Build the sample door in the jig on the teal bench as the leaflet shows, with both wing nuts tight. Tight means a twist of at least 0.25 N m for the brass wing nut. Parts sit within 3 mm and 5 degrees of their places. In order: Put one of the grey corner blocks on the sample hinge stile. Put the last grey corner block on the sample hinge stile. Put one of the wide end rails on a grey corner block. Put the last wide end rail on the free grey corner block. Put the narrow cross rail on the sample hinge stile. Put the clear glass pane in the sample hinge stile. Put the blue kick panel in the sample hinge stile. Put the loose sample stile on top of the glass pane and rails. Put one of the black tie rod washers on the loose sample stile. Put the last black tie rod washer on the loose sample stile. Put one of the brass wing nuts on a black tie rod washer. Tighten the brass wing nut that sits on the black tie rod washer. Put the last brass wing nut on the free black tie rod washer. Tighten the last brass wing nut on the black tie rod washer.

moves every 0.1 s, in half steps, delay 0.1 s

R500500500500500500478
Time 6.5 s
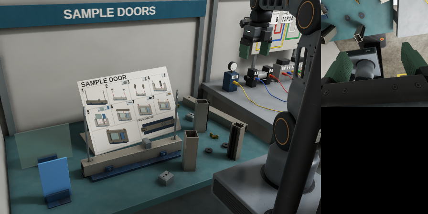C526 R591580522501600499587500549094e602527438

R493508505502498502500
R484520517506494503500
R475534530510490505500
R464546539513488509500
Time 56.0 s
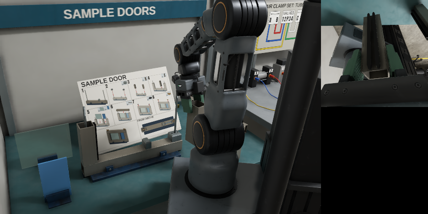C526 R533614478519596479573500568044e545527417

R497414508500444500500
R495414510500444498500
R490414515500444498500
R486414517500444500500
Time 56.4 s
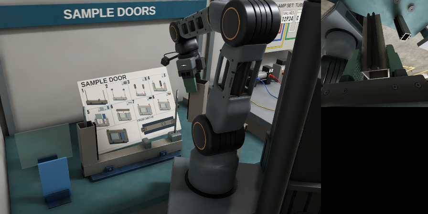C526 R533595480527596489538500593044e549528408

R482418524500442500500
R475424532500442500500
R466436543500444500500
R454454554500444500500
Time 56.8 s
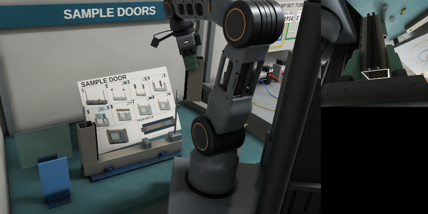C526 R528578486528596501495500600044e551529408

R450474557500448500500
R450488555500452500500
R464504539500464500500
R482518520502480500500
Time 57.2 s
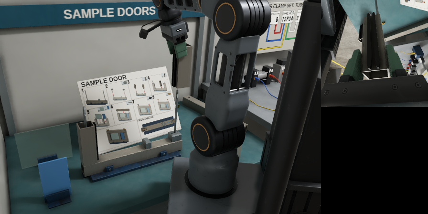C526 R517573498526596511458501591044e547527417

R495520506
hold
R500502500500500500500
hold
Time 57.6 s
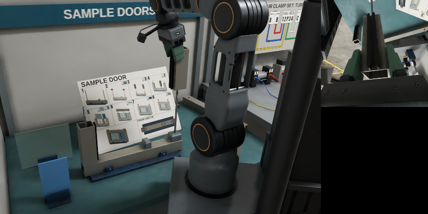C526 R516576499525596513453500588044e546527419

hold
R500506500
R500516500
R500526500
R500536500
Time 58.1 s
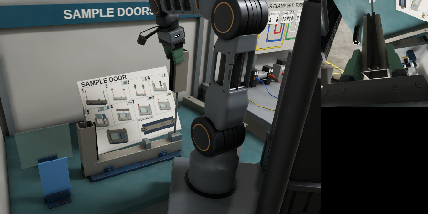C526 R516579499525596513453500588044e546527419

R500554500
R500572500
R500582500
R500588500
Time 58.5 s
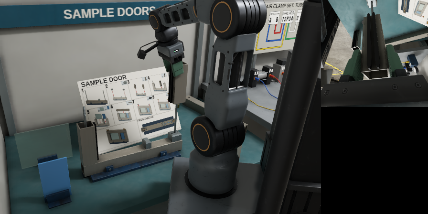C526 R516592499525596513453501588044e545527420

R500590498
R500588498
R500578500
R500566500
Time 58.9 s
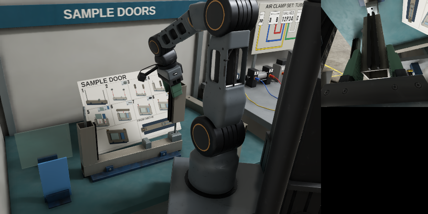C526 R516614499525596513453500588044e541527427

R500554498
R500542498
R500532500
R500526500
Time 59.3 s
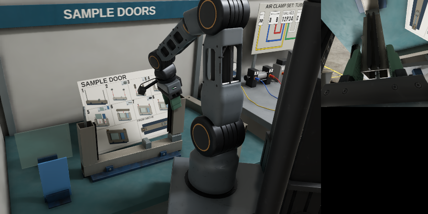C526 R516624499525596513453501588044e539527431

R500526500
R500526500
R500526500
R500524498
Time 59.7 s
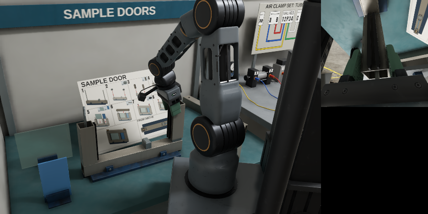C526 R516630499525596513453500588044e537528435

R500514500
hold
hold
R500498500
hold
hold
hold
R500500500500500500514
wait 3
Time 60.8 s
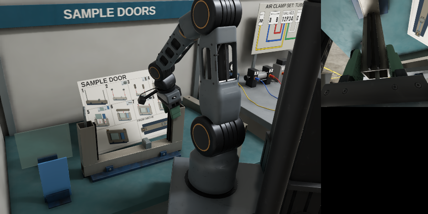C526 R516632499525596513453500588044e536528437

hold
hold
hold
hold
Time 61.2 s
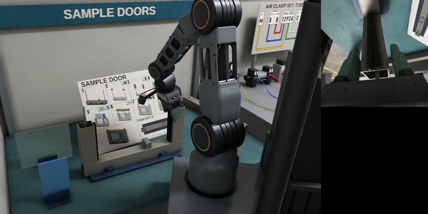C526 R516632499525596513453500588058e536528437

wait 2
R494482497500500500508
R488460495
R483434490498498502500
R489422493497496506500
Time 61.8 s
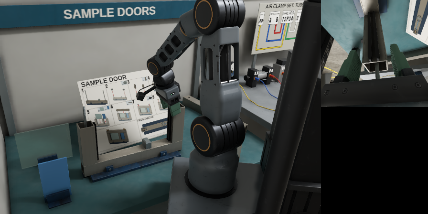C526 R514624498525596513452501588058e538527432

R531444509495492508500
R579474530493490509500
R609502539493490511500
R617518536493492511500
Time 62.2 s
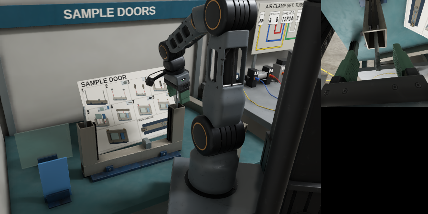C526 R524616502518598510447501585066e542527427

R622528522493492509500
R624528506495490510500
R622528482495490510500
R618528465493490507500
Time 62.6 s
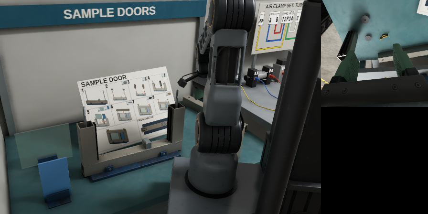C526 R551622505508599506442500581066e543527429

R607528456493492507500
R595528453493492505500
R577530457494492503500
R555532467496494504500
